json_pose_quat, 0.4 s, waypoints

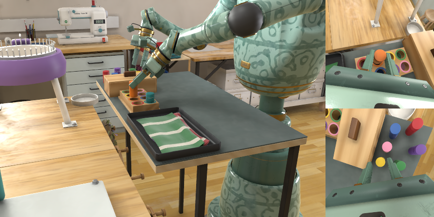R 473 -339 94, 33 19 -93, 50 -87 0, 40. L 576 -51 92, 65 -29 -71, -42 -91 -1, 29. Base. Camera 884 1049 427, -33 -87 -35, -94 35 1
{"right": {"position": [0.473, -0.339, 0.094], "rotation": [0.050, -0.948, -0.255, -0.186], "gripper": 0.040}, "left": {"position": [0.576, -0.051, 0.092], "rotation": [0.077, 0.901, -0.201, 0.376], "gripper": 0.029}, "base": [0.000, 0.000, 0.000]}

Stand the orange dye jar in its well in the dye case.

{"right": {"position": [0.472, -0.339, 0.094]}, "left": {"position": [0.575, -0.051, 0.088], "rotation": [0.077, 0.901, -0.201, 0.377], "gripper": 0.024}}
